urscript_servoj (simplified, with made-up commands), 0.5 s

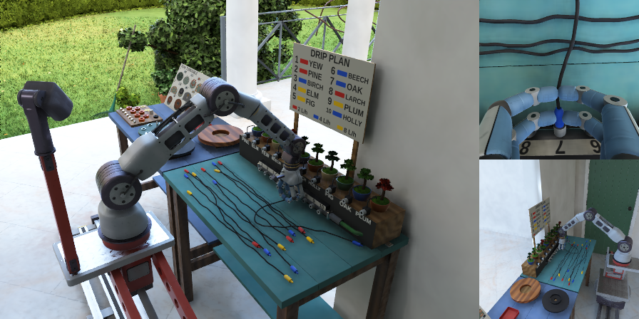R joints 98 50 83 0 46 -95, 187 -647 28, 0 -1 -100, 100 -6 0, 0, tips 18 -8 129, 18 6 130, -18 11 129, -18 -11 130. Torso joints 408. Base. Camera -831 299 915, 73 -50 -46, -56 -83 0
servoj([1.7162, 0.8757, 1.4535, -0.0051, 0.8054, -1.6568])
rq_move(255)
set_thumb([0.018, -0.008, 0.129])
set_index([0.018, 0.006, 0.130])
set_middle([-0.018, 0.011, 0.129])
set_ring([-0.018, -0.011, 0.130])
set_torso([0.408])
set_base([0.000, 0.000, 0.0000])

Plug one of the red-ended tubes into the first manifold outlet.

servoj([1.7169, 0.8719, 1.4604, -0.0047, 0.8012, -1.6568])
rq_move(208)
set_thumb([0.018, -0.020, 0.130])
set_index([0.018, 0.020, 0.130])
set_middle([-0.018, 0.019, 0.131])
set_ring([-0.018, -0.019, 0.131])
